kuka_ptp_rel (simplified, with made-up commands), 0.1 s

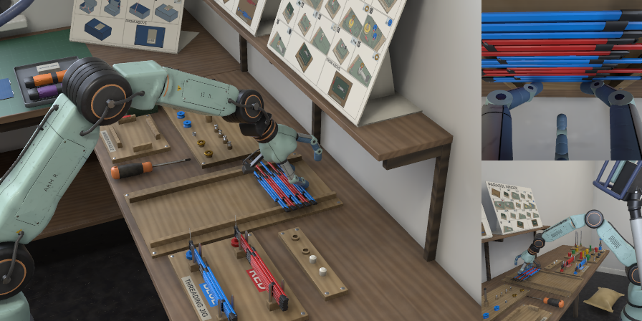R joints -14 22 84 -24 26 -30, 690 125 40, 60 1 -80, 38 88 29, 66, tips 0 -41 147, 35 21 147, -36 21 146. Torso joints 25. Base. Camera 73 -1149 952, 29 80 -53, 93 -36 -4

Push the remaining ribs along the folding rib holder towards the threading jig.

PTP_REL {A1 -0.34, A2 -1.87, A3 3.30, A4 -1.94, A5 -1.13, A6 2.24}
GRIP(66.7)
